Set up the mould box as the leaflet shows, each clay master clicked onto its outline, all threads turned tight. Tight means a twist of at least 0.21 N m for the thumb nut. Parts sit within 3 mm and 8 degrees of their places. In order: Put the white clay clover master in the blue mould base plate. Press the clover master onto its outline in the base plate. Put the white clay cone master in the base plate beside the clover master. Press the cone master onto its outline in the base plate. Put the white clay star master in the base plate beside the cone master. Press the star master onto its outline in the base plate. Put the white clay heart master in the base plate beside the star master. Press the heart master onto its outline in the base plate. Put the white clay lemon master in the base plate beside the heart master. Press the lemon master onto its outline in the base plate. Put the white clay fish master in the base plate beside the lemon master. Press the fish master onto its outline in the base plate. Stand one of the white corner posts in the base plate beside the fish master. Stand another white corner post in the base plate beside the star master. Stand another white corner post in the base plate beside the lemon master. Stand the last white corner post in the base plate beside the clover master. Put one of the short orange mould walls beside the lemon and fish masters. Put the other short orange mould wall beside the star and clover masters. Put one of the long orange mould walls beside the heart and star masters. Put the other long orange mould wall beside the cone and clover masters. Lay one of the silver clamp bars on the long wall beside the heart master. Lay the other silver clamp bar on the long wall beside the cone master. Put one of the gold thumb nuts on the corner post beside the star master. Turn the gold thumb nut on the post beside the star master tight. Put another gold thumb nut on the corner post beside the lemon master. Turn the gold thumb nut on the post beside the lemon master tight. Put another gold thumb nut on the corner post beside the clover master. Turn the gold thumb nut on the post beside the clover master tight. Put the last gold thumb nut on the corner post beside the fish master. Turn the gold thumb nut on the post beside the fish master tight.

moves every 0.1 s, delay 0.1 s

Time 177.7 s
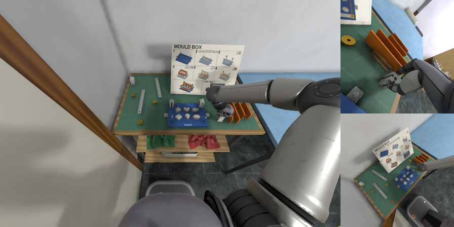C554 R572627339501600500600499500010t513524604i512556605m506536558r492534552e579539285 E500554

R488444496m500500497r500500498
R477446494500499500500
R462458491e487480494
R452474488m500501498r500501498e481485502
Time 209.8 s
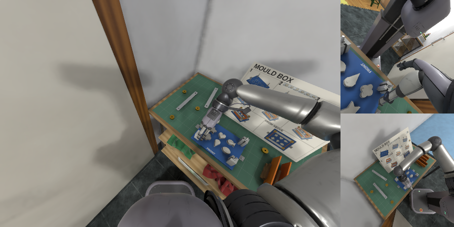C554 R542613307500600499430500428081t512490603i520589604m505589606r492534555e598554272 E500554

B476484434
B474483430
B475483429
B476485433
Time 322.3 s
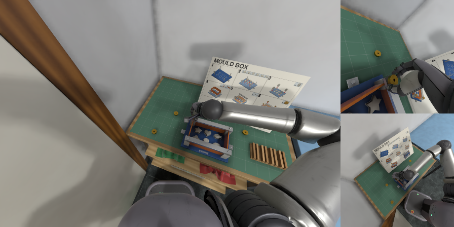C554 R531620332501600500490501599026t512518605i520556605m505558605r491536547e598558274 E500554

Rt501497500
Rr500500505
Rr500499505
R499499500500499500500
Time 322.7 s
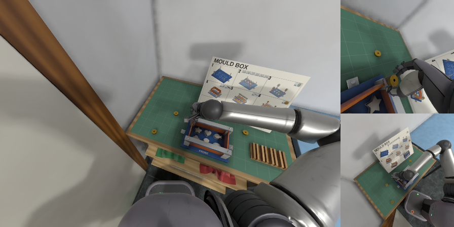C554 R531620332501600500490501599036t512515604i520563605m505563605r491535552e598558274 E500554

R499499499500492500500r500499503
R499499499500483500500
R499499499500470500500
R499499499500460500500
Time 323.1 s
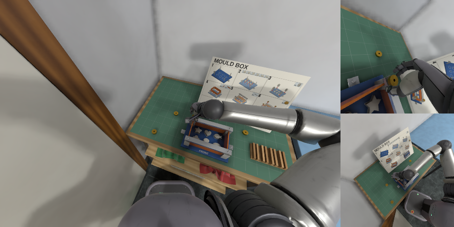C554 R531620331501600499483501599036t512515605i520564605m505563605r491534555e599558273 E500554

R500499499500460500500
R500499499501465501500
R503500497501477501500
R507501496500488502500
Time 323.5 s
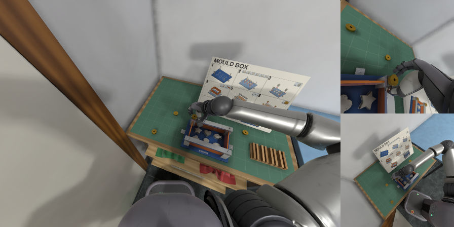C554 R531620331501600500443501582036t512515605i520564605m505563605r491534555e602560267 E500554

R513501499500495501500
R518501504
R521500503
R523500497i499498500
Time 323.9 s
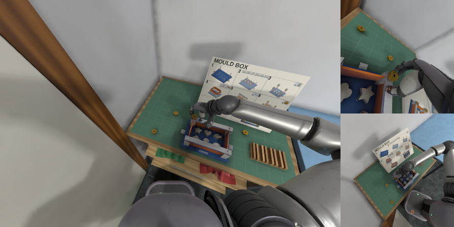C554 R535620331500600500437500578037t512515605i521566605m505563605r491534555e605561264 E500554

R519500487
R512500479i499496500
R499499476i500495500
R489499477
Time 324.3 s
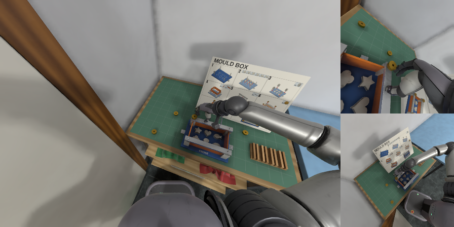C554 R541620328500600500437500578037t512515605i519565605m505563605r491534555e607565257 E500554

R480499479
R476500482
R472500490i501503500m501502501
R470502499m501506502e492493523
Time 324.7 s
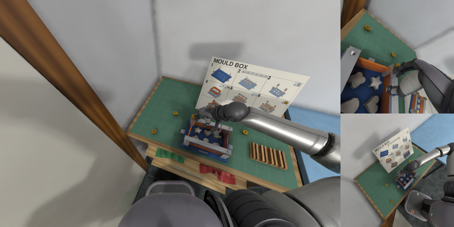C554 R537620322500600501438499578032t512515605i520561605m504558603r491534555e607564257 E500554

R476503511i500502500m502509503e489491527
R485503521m502512504
R498503525m502514504
R509502525m501512503
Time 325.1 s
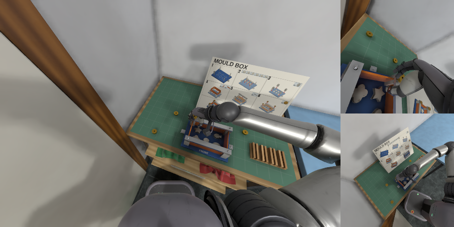C554 R531620324500600500437500578033t512515605i520563605m506558604r491534555e605562263 E500554

R517500522m499507501
R520499517m499500500
R522499508m499495499
R523499499
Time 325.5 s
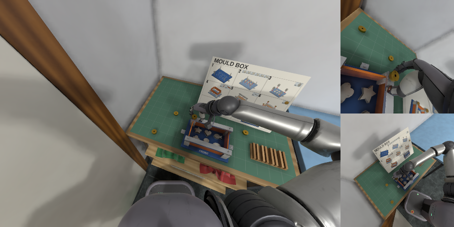C554 R535620331500600500437500578041t512515605i520567606m506570607r491534555e605562264 E500554

R519500488i500496500m499495499
R511499480i500495499
R499499476i500495499
R489499477
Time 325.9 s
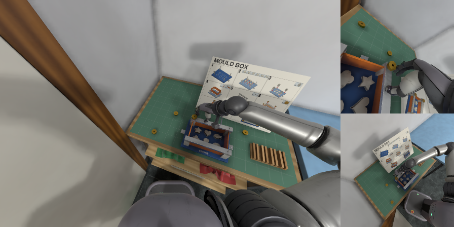C554 R541620328500600500437500578037t512515605i519564605m505564606r491534555e607565257 E500554

R480499478
R476500482i502501501
R473501490i502503501m501501500
R472502499i501502501
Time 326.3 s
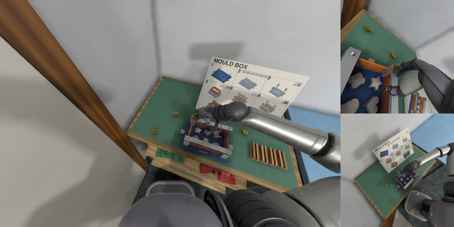C554 R536620322500600501438500578032t512515605i520561605m504558604r491534555e607565257 E500554

R476502511i500502500m502509502
R485503521m502511502
R497502525m501513503
R509502525m500511502
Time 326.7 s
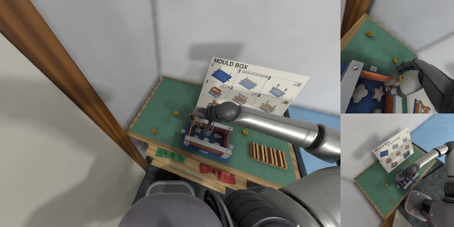C554 R531620325500600500437500578034t512515605i520563605m507561604r491534555e605561265 E500554

R517500522m499507501
R521500517m499500500
R522499508m499496500
R523499499i499497500m499494499
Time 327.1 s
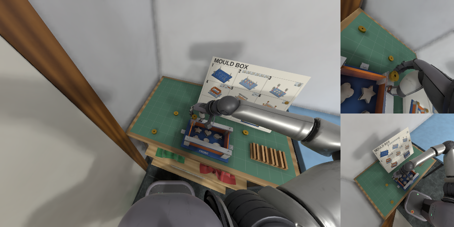C554 R534620330500600500437500578040t512515605i521566605m506570606r491534555e604561264 E500554

R519499488
R512499479i499495500
R499499476i499494500
R489499477i500497500
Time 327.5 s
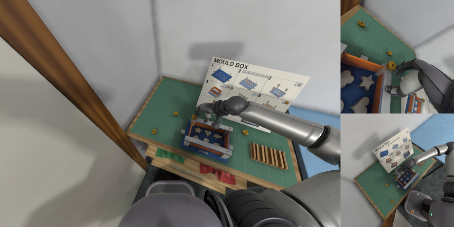C554 R541620328500600500437500578037t512515605i519564606m505564605r491534555e607564257 E500554

R480500479
R476500483
R473501491i502503500e496497514
R472501499i501502500m501505502e492494522
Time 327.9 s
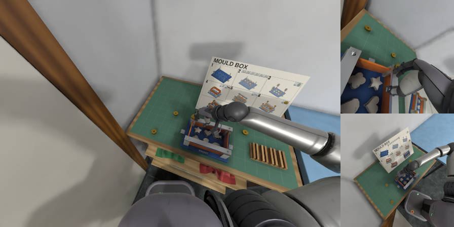C554 R536620322500600500438500578032t512515605i519561605m504558603r491534555e607564257 E500554

R476502511i500502500m502508503e490490526
R485502520m502510503
R498502525m501512503
R507501525m500512503
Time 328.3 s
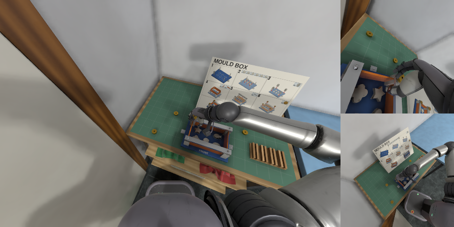C554 R531620325500600500437500577034t512515605i520563605m507560605r491534555e605562265 E500554

R509501521m499508501
R503500514
R497499508m499496499
R496499505m499494499
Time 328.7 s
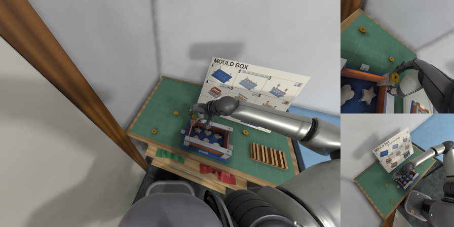C554 R532621330500600500437500578039t512515605i520564605m506570606r491534555e603561266 E500554

R497499503
R498500502
hold
hold
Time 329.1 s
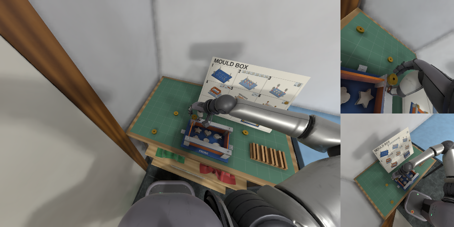C554 R532620331500600500437500578036t512515605i520564605m505564605r491534555e603560267 E500554

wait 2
R502499496
R505499493
R511499497
R516499503
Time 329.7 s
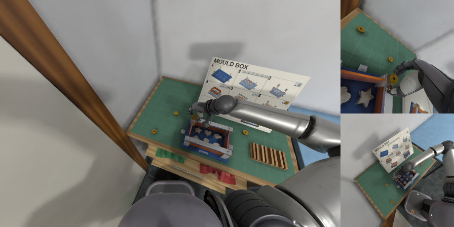C554 R533620331500600500437500578036t512515605i520564605m505564605r491534555e604561265 E500554

R521500503
R523500497
R519500487
R511499479i500496500
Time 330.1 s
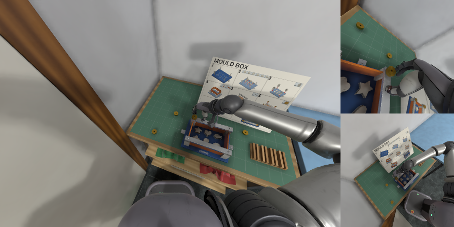C554 R539621331500600500437500578038t512515605i520567606m505564605r491534555e606563260 E500554

R499499476i501494499
R489499477
R480499479
R476500483
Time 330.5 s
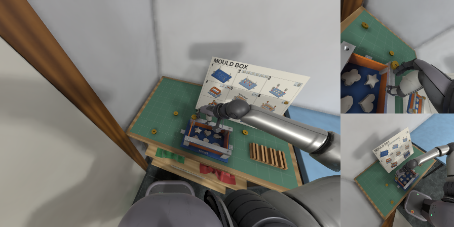C554 R540620325500600500437500578034t512515605i519559604m505564605r491534555e607565256 E500554

R473500491i501503501
R472501499i500503501
R476501511m502508502
R485502520m502510502
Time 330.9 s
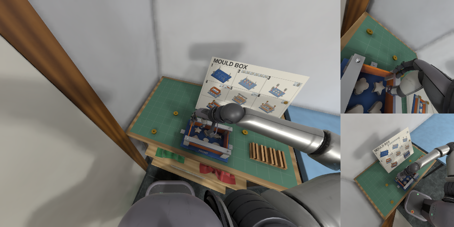C554 R533620322500600500437500578032t512515605i520563605m505557603r491534555e606563262 E500554

R497502524m501511503
R509501524m500511503
R517500522m499507502
R521500517m499502500
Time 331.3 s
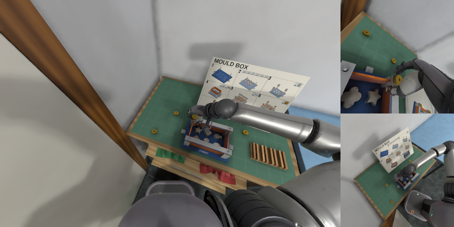C554 R532620328500600500437500578038t512515605i520563606m507569606r491534555e604561265 E500554

R522499508m499497499
R523500499m499495499
R520500489i498495499m499495499
R513500480500500500500i498493499
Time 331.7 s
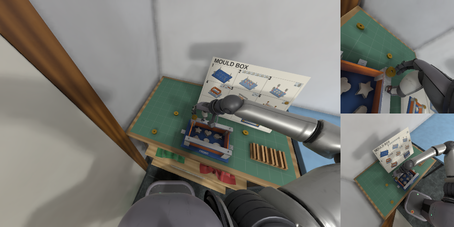C554 R539620331500600500437500578040t512515605i521569606m505566606r491534555e606563260 E500554

R500499476i499492499
R489499476i500493499m500499500
R480499476i501495499
R476499479
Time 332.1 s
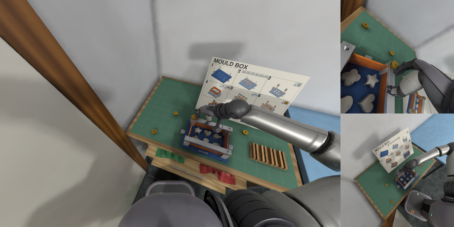C554 R540620325500600500437500578034t512515605i518560604m505564605r491534555e608565256 E500554

R472500487i501502501e495496513
R469501498i501504501e491491524
R473501513m502505501e488490531
R482501524e486489531
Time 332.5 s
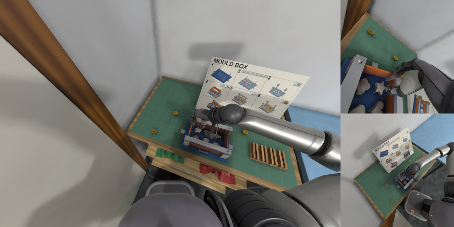C554 R533620321500600500437500578033t512515605i520561605m505560604r491534555e607564259 E500554

R496500528m501502500
R506500525
R508499518m499499500
R505499511
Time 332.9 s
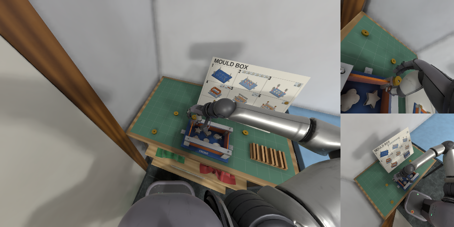C554 R531621329500600500437500578036t512515605i520563605m506564605r491534555e603561266 E500554

R501499506
R499500503
R499500502
hold
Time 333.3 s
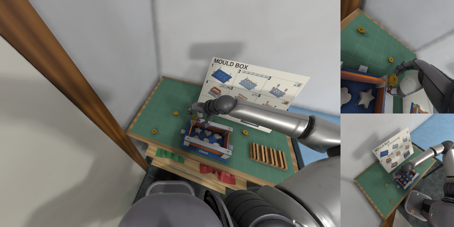C554 R531621331500600500437500578036t512515605i520563605m505564605r491534555e603561267 E500554

hold
R499499500
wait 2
R499499500500491500500
R499499500500481500500
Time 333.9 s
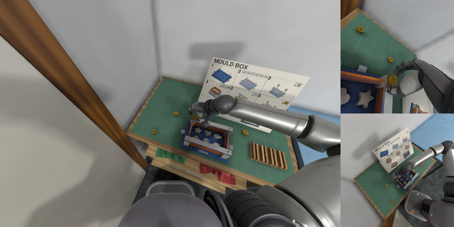C554 R531621331500600500436500576036t512515605i520563605m505564605r491534555e603561267 E500554

R499500500500467500500
R499499500500457500500
R499499500500457501500
R499499500501462501500t500505500i500496500m500496500
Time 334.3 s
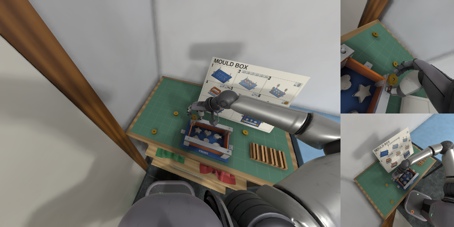C554 R532621331501600499414501552036t512515605i520563605m505564605r491534555e602561269 E500554

R499499500501475501500i500495500m500495500
R499499499501486501500t500505500m500495500
Rt500505500i500495500m500495500
Rt500505500i500495500m500495500
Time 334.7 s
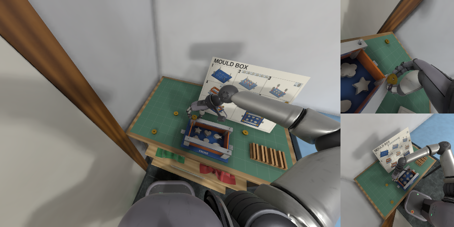C554 R532621331500600500404500526026t513520605i520558605m505558605r491534555e601562272 E500554

Rt500499500i500495500m500495500
Rt500499500i500499500m500495500
Rt501509498i499497499m500497499
Rt502524493i498491497m500491496r500500498
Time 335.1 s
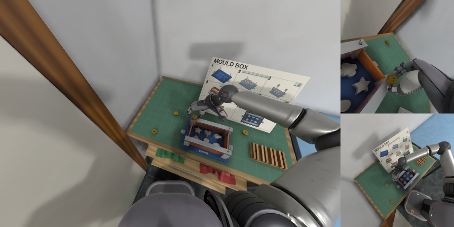C554 R532621331500600500403500526023t512520605i520555605m505554606r491534555e601562272 E500554

Rt504536484i498484494m499486492
Rt505537482i498482493m499483491r500500497
Ri497481493m499483491
R498500500m500483492r500500498
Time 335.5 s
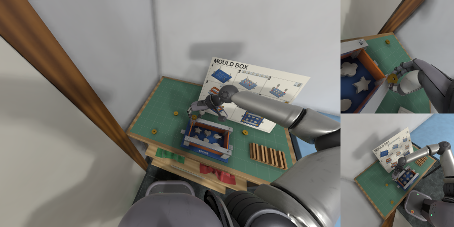C554 R532621331500600500403500526018t511524604i521555605m504554605r491534552e600562272 E500554

Rt507535483r500500498
R498501500500502499500r500500498
R498501500500510499500
R499501499500521500500r500501498
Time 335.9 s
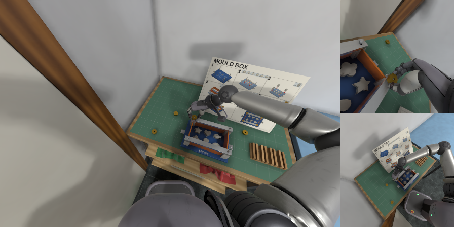C554 R532621332500600500404500527018t511523604i519555605m505553605r491534551e600562272 E500554

R499501499500534500500
R499501499500545500500
R499501499500551500500m499484492r500501498
R499501499500554500500
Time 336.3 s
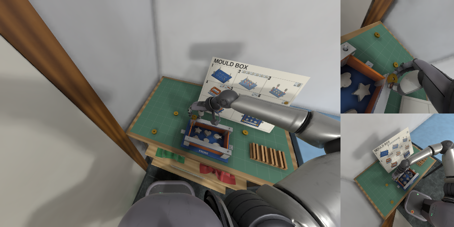C554 R532621332501600499424501565018t512524604i519555605m505553605r491535549e602559268 E500554

R498501499501555501500
R498501499501559501500
R498500500501564501500
R498500500501567500500e473488536
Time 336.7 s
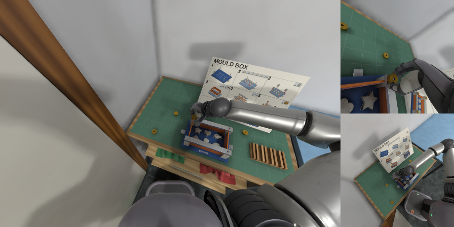C554 R532621331501600498475502597018t511524604i519555605m505553605r491536547e599555271 E500554

R498500500502569500500
R498500500502569499500
R498500500502570499500
R498500501501570499500e453496542
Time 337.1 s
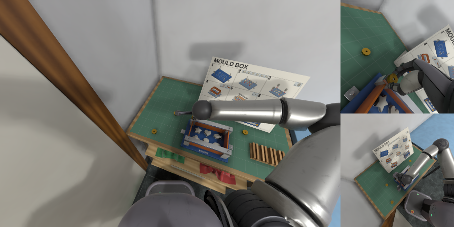C554 R532621331499600499546501589018t510524604i519554605m505553605r491536547e587551285 E500554

R498500500501568499500
R499500500501557499500
R499500500501545499500t511536482r500501499
R499500500500530499500e478497512
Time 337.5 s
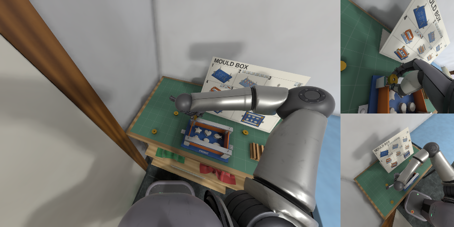C554 R532621331499600500590501543017t506524604i519553605m506554605r491536547e576551294 E500554

R499500499500518499500
Rt515535482m499482491
R499500499500504500500
hold
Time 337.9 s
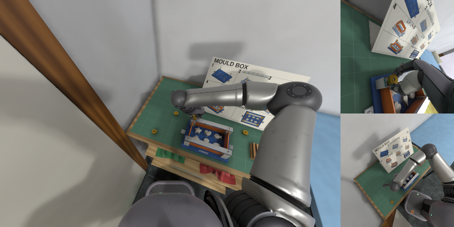C554 R532621331500600500596500529017t507524604i520553605m509555605r491537546e572550295 E500554

Rt515536482m495481491
hold
Rt516536482
R499500501500502500500t515536481i497480492m504490496
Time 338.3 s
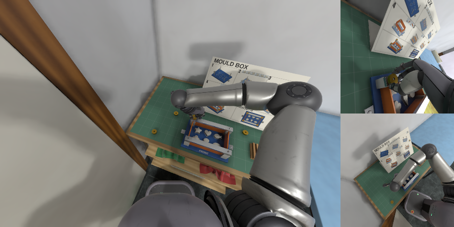C554 R532621331500600500596500528015t509525604i520555605m500549603r491537546e572550295 E500554

R500500501500506500500
R499500502500512500500e490494503
R499500503500516500500t513535482i497478491m503490495e486490503
R499500503500517500500
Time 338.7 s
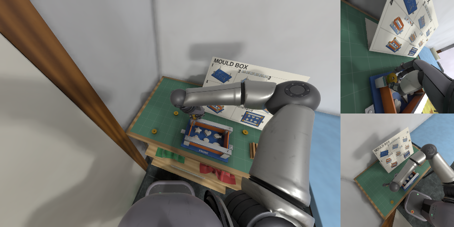C554 R532621331500600499598500520016t510525604i520556606m503551604r491537546e570549296 E500554

R499500503501513500500
R500500503501509500500m501487494e492494501
hold
hold
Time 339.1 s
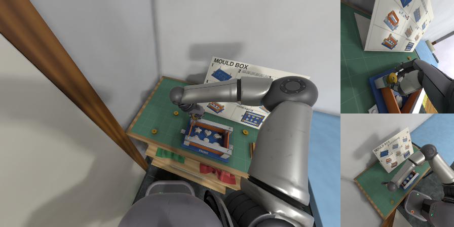C554 R532621331500600500600500509016t509525604i522555606m505551605r491537546e568546297 E500554

Rt515534482i495478490m500487493
R499500504
hold
Rt515535481i490480491m499487493
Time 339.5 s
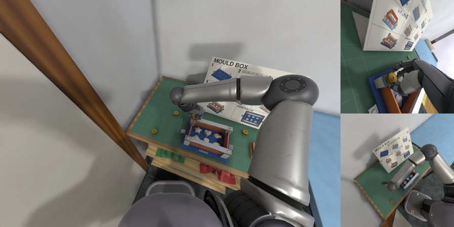C554 R532621331500600500600500508014t510525604i528552604m506551604r491537546e567546297 E500554

Rt513528488i489482492m499490495
Rt505510498i496495499m499496499
Rt500499500i500501500m500501500
Rt501498500i503501500m501502500
Rt501498500i502503500m501503500
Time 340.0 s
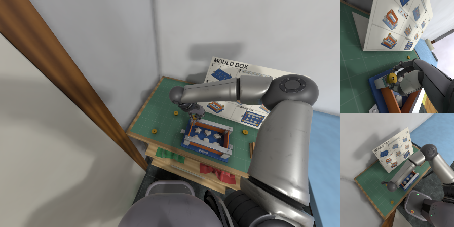C554 R532621331500600500600500508017t508523604i527553605m505553605r491537546e567546297 E500554

R499500503t502497500i502504500m501504500
Rt504489500i498511500m500512500r500499504
Rt504489500i496510501m500513500
Rt503493500i494508501m500510500r500499504
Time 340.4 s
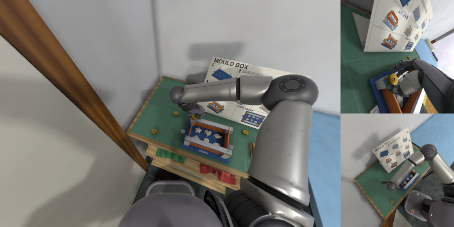C554 R532621331500600500600500507032t510516604i528560605m506561605r491536548e567546296 E500554

Rt501498500m500502500r500499505
Rt500501500i495501500
Rt500501500r500499504
R499497500
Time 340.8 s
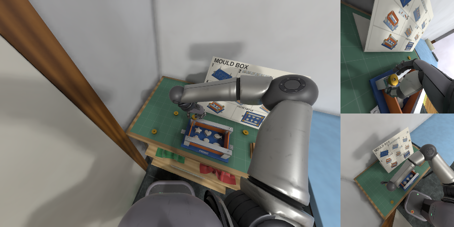C554 R532621331500600500600500507041t512512604i522566606m506566605r491535554e567546296 E500554

R497490501500498500500
R494483503500494500500i500501500m500501500e496487496
R486484510500483500500
R477489517500471500500
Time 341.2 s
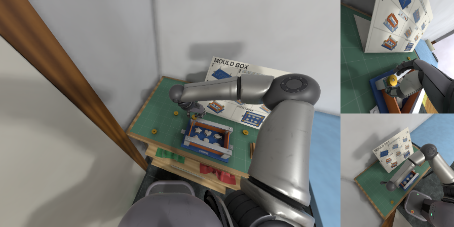C554 R531618332500600500599500511041t512512604i520566605m506566605r491534555e566543295 E500554

R470495523500462500500
R466498527500457500500e489498504
R465499527500455500500e492501504
R465502527500455500500e494504504
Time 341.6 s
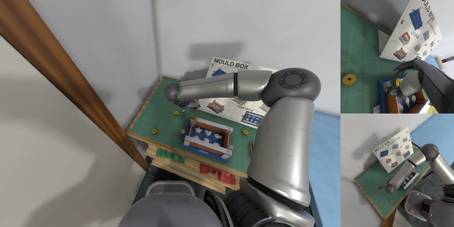C554 R522616339500600499587500548042t512512604i520566605m506567605r491534555e562542296 E500554

R466511526501457500500e494508506
R468522524501460500500e494514508
R476533518501469500500e494519510
R485537512501480500500
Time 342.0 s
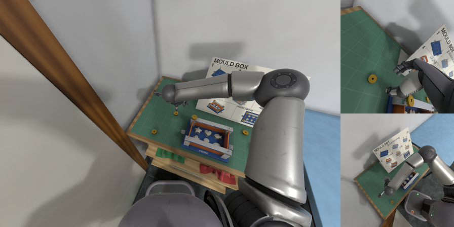C554 R512620347500600500557500582042t512512604i520566605m506567605r491534555e560545298 E500554

R492532505500490500500
R496523502
R498514500
R499508499
